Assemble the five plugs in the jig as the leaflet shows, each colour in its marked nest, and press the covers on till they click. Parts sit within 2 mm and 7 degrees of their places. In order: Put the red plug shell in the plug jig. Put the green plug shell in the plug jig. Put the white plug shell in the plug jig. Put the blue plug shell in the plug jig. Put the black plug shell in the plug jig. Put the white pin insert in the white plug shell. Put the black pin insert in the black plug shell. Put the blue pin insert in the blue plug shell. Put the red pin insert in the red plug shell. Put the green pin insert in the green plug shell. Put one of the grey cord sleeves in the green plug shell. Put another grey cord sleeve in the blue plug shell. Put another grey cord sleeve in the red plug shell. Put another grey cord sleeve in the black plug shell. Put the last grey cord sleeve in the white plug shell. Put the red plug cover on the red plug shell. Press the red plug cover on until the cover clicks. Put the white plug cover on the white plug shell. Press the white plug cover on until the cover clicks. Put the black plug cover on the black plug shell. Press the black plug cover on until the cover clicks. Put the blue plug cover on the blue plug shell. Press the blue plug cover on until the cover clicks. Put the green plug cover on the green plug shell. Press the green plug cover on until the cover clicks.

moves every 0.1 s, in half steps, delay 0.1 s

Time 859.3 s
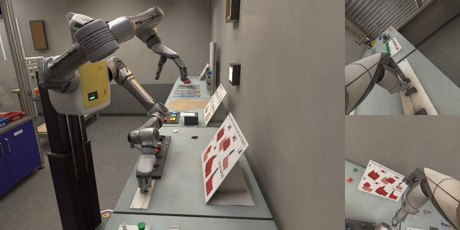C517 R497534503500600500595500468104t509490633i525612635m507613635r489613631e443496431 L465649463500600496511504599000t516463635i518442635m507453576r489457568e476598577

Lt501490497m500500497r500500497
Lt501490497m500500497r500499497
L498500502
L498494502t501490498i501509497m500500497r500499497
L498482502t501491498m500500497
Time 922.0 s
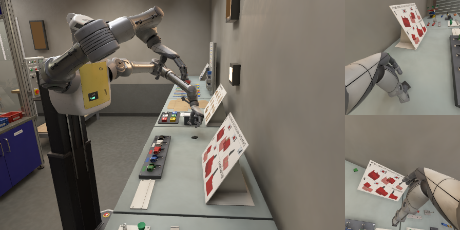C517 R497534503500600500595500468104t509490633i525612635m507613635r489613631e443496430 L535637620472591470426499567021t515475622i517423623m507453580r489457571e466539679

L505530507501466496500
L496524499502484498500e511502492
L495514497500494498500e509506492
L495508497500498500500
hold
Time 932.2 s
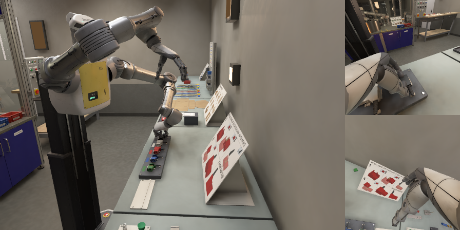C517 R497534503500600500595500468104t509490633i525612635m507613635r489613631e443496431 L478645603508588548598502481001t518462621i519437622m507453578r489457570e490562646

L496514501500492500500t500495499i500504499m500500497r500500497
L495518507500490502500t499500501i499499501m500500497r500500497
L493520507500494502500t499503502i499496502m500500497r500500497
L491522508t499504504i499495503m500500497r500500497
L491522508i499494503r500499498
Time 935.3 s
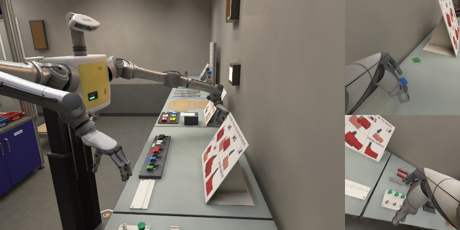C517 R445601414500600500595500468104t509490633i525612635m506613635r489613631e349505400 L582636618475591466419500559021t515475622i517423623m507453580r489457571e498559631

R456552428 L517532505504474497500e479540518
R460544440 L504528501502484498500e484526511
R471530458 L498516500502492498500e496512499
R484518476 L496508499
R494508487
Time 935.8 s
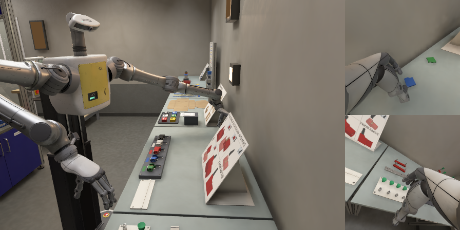C517 R436612398500600500595500468104t509490633i525612635m506613635r489613631e347505400 L586642619482591464410499544021t515475622i517423623m507453580r489457571e494565634

hold
L496498501
R496498503
hold
hold
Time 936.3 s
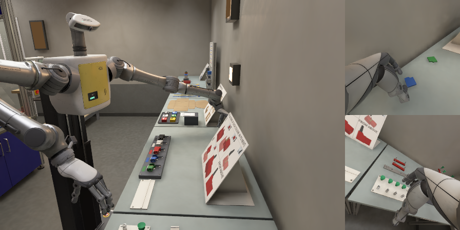C517 R436613397500600500595500468104t509490633i525612635m506613635r489613631e346505400 L587643619482591464410500544021t515475622i517423623m507453580r489457571e495565633

hold
hold
R497498505
hold
hold
L492502489
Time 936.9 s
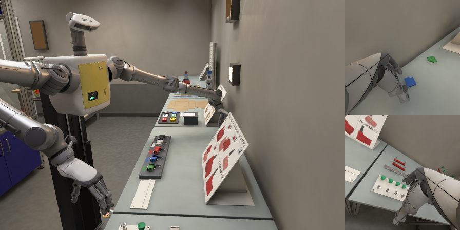C517 R436613398500600500595500468104t509490633i525612635m506613635r489613631e346505400 L587643619482591464410500544021t515475622i517423623m507453580r489457571e495565633

L490508477
L486518466
L485528460
L489534469
L493532483
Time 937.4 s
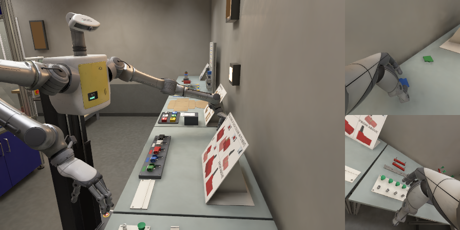C517 R435613398500600500595500468104t509490633i525612635m506613635r489613631e346505400 L584649611482592464410499544021t515475622i517423623m507453580r489457571e491571635

L495522495
L496512499
hold
hold
hold
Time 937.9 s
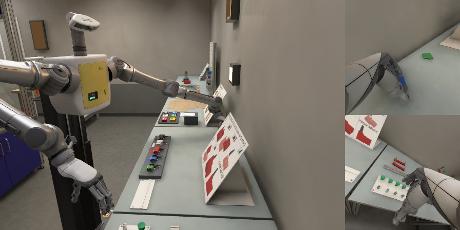C517 R436613397500600500595500468104t509490633i525612635m506613635r489613631e346505400 L585653610482591464410500544021t515475622i517423623m507453580r489457571e494571628

R498498502 Lt501496500i500503500
Lt501495500i500504500
Lt501495500i500504500
Lt501495500i501504500
Lt501495500i501504500
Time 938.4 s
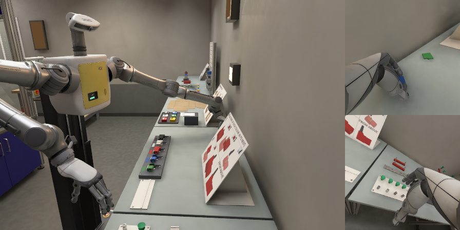C517 R436613397500600500595500468104t509490633i525612635m506613635r489613631e346505400 L585653610482592464410500544014t516470622i518427623m507453580r489457571e494571628

Lt501495500i501504500
Lt500498500i500501500
Lt500497499i500503499r500500499
Lt501493497i501507497m500500497r500500497
Lt501490497i501510496
Lt501490497m500500496r500500497
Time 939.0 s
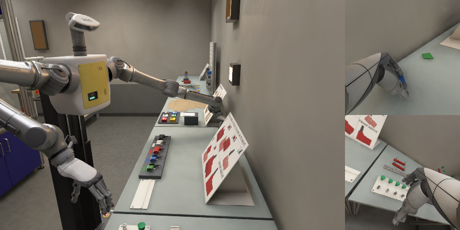C517 R436613397500600500595500468104t509490633i525612635m506613635r489613631e346505400 L585653610482592464410500544011t517468622i518429624m507453578r489456570e494571628

Lt501489497m500500497r500500497
Lt501489496m500500497r500500497
Lt501489496m500500497r500500497
Lt501489496m500500497r500499497
Lt501490497m500500497r500499497
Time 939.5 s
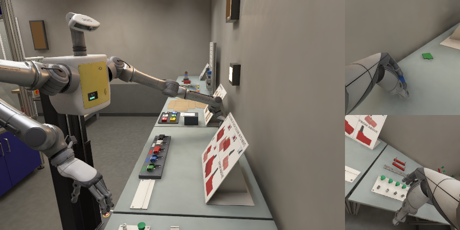C517 R436613397500600500595500468104t509490633i525612635m506613635r489613631e346505400 L585653610482592464410500544011t517468622i518429624m507453573r489456565e494571628

L496494501t501490497m500500497r500499497
L496474501t501490497m500500497
L494450499500500498500t501489497m500499497r500499498
L481430497500498498500t501489497e459478608
L469424485498494498500t501489497r500499499
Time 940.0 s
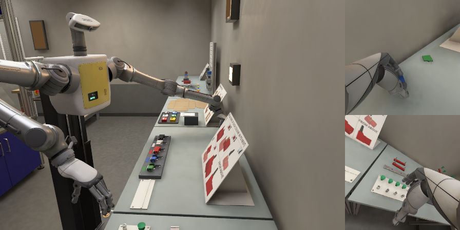C517 R436613397500600500595500468104t509490633i525612635m506613635r489613631e346505400 L584646610483592464410500543011t517468623i518429624m507452569r489455561e488569644

L439446463497492496500t501490496r500499499
L413474441499492496500t501490496
L399492432497494496500t501490496
L397498430495494497500t501490497
L395500430496494499500t501490497
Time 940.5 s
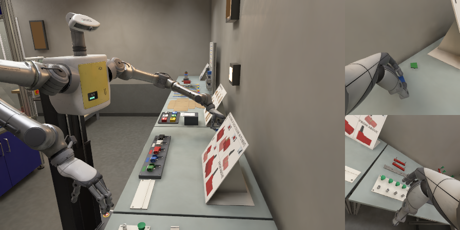C517 R435613398500600500595500468104t509490633i525612635m506613635r489613631e346505400 L565637597488593464407503537011t517468622i518429624m507452568r489454560e474562667

L395500428498494498500t500490497
L397500428497492496500t500490497
L399498432497492496500t500490497
L400498434497492496500t500490497
L399500432497492496500t500490497
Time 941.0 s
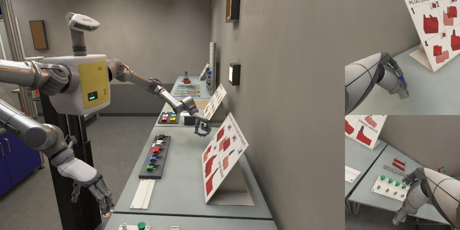C517 R435613398500600500595500468104t509490633i525612635m506613635r489613631e346505400 L538637578493593463405505530011t517468623i518429624m507452568r489454560e457580671

L401500431499492496500t500490497
L401500431499494496500t500490497
L402500433500494498500t500490496
L400500434500492498500t500490496
L399500432499492496500t500490497
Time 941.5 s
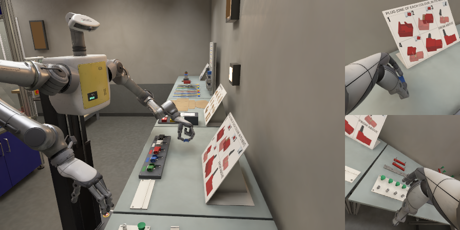C517 R436613397500600500595500468104t509490633i525612635m506613635r489613631e347505400 L511637559499593462403509523011t517468623i518429624m507452568r489454560e443601661

L401498431499492496500t500490497i502511496e440578431
L402500433500494498500t500490497e437572425
L402500435502494498500t500490497e439562425
L404500435502492498500t500490497e441552425
L409500438500494498500t500490497e443544426
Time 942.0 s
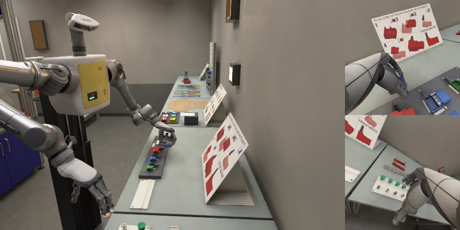C517 R435613397500600500595500468104t509490633i525612635m506613635r489613631e347505400 L484637541505593463402512516011t517468623i518429624m507452568r489454560e425619641

L429500453500496498500t500489497e456530444
L455500471t500489496
L473502486t500489496
L485502494t500489496
Lt500489497
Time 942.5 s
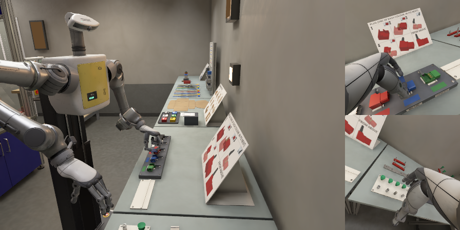C517 R436613397500600500595500468104t509490633i525612635m506613635r489613631e347505400 L470637531508593463402513513011t517468623i518429624m507452568r489454560e417624633

Lt500489497
Lt500489497
Lt500489496
Lt500489496
Lt500489496
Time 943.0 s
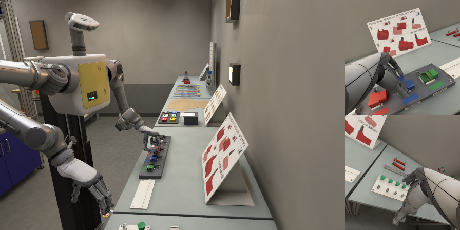C517 R436613397500600500595500468104t509490633i525612635m506613635r489613631e347505400 L470637531507593463402513513011t517468623i518429624m507452568r489454560e417624633

Lt500489496
Lt500489496
Lt500489496
L499500506t500489497
Lt500489497
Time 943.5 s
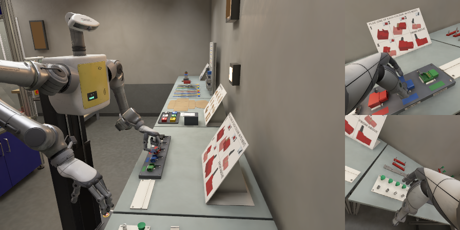C517 R436613397500600500595500468104t509490633i525612635m506613635r489613631e347505400 L470637531507593463402513513011t517468623i518429624m507452568r489454560e417624633

Lt500489497
L500498502t500489496
Lt500489496
L498504502500498500500t500489496
L498514502t500489496
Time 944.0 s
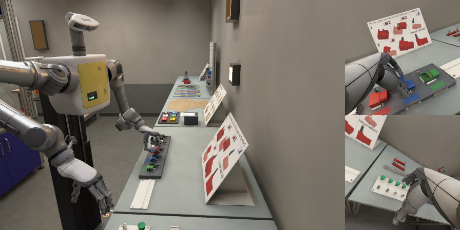C517 R436613397500600500595500468104t509490633i525612635m506613635r489613631e347505400 L470638531508593463402513512011t517468623i518429624m507452568r489454560e417624633

L500520502t500489496
L500522502t500489496
L498520502t500490496
L498514500t500490496
L500510500t500490497
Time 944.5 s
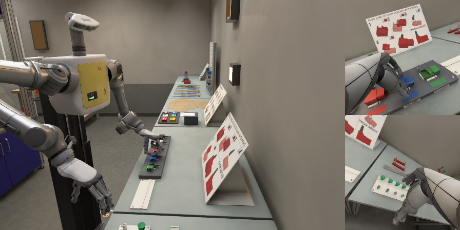C517 R436613397500600500595500468104t509490633i525612635m506613635r489613631e347505400 L470643531508593463402513512011t517468623i518429624m507452568r489454560e415624634

L502504502498502498500t500489497
L504500501496502503500t500489497e515498506
L505500503498500514500t500489496
L505500503497500519500t500489496
L502500502496500515500t500489496
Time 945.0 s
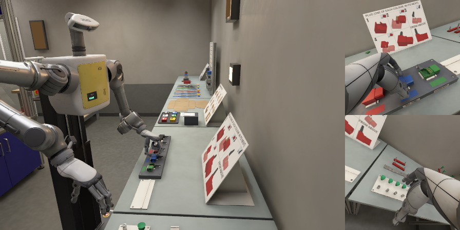C517 R435613397500600500595500468104t509490633i525612635m506613635r489613631e347506400 L471644531500592461401505513011t517468623i518430624m507452568r489454560e418623634

L501500504498500511500t500489496
Lt500489496
Lt500489496
Lt500489496i501510496
Lt500489496
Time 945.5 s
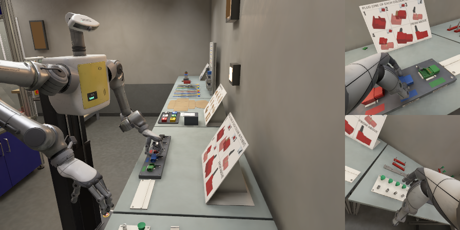C517 R435613397500600500595500468104t509490633i525612635m506613635r489613631e347506400 L471644531496592460401501513012t517468623i518430624m507452568r489454560e419623634

Lt500494498i501505498
Lt500499500i500501500
Lt500501500i500499500
hold
Lt500502500i500498500
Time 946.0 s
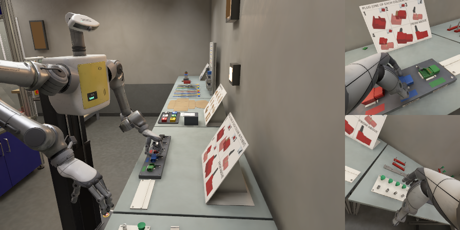C517 R436613397500600500595500468104t509490633i525612635m506613635r489613631e347506400 L471644531496592460401501513012t516469623i518429624m507452568r489454560e419623634

Lt500504500i500497500m500501504r500502504
Lt500503500i500498500m500502507r500501506
Lm500502508r500501507
L500496502m500500507r500501506
L501488506m500499505r500501505
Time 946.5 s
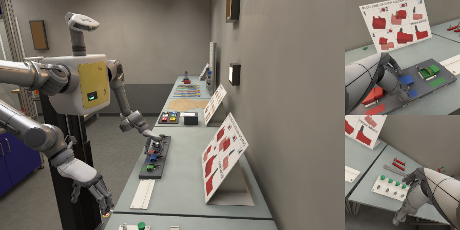C517 R436613397500600500595500468104t509490633i525612635m506613635r489613631e347506400 L471644531496592460401501513016t516472623i518427624m507454577r489455567e419623634

L502486512500498500500t501496500i500503500m500499504r500501504
L504492522500494500500t501494500i500505500
L502500524500492500500i500505500
L501506516500494500500t500498499i500501499
L499510506t501495498i501505498m500500499r500500499
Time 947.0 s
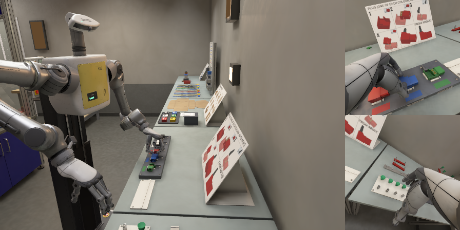C517 R435613397500600500595500468104t509490633i525612635m506613635r489613631e347506400 L472643535497592460400501508009t517467623i518431624m507453580r489456571e417623636

L500510502t500499500i500501500m499500500r500501500
L500508498500508500500t500496499i500504499m500500499r500500499
L499504494500518500500t501494499i501505499m500500497r500500497e534488519
L499504494500518500500t500491498i501508497
L502506498t500493498m500500496r500500497
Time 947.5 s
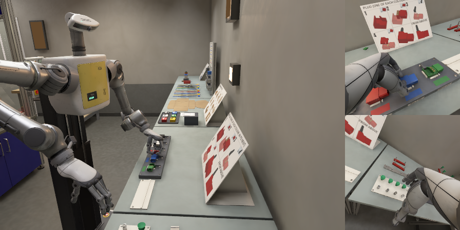C517 R435613397500600500595500468104t509490633i525612635m506613635r489613631e347506400 L472645534494592461401501517000t518460620i519438621m507453577r489457568e421621639

L500508502498498500500t499497500i500503500m500500497r500500497
L499514506500492500500t499508503i499493503m500500502r500500504
L499518506500490500500t498511504m500501504
L500500502500500500500t498512504i499492504r500500504
Lt497513504i498492504m500500502
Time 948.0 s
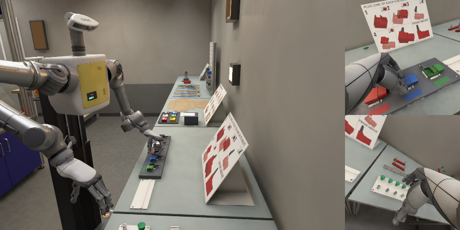C517 R435613397500600500595500468104t509490633i525612635m506613635r489613631e347506400 L472645534495592460401501514000t518461621i519437622m507454579r489457571e420622638

L500502502t498511503i498493503m500499502
Lt498508503
hold
Li499496502
Li499497502
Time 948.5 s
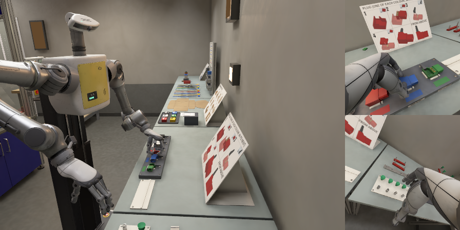C517 R435613397500600500595500468104t509490633i525612635m506613635r489613631e347506400 L472644534495591460401501515008t517467622i518432624m507453581r489457571e420622638

Lt499506502i499496502
L498492502t499508502i499493501
L498470502t499506502i499495501
L517456507502502500500t499505500i499496499
L546456519504508499500t500502499i500497499e566482509
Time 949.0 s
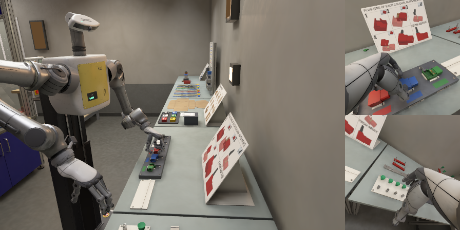C517 R435613397500600500595500468104t509490633i525612635m506613635r489613631e347506400 L474639534495592461401501516018t516474624i517427625m507453581r489457571e423621637

L580470529508512499500t500502498i500496499e592466527
L606486541510514498500e599452536
L619496545512516498500e598442540
L621498545512516496500e591438538
L621496545512516496500
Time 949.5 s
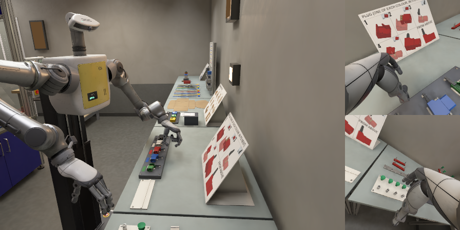C517 R436613397500600500595500468104t509490633i525612635m506613635r489613631e347505400 L502636544491595471404500529021t515476622i517423624m507453581r489457571e448608647

L619496545511516494500
L619496547511516494500
L621498547511516494500
L621498547509516494500
L621498547509516494500
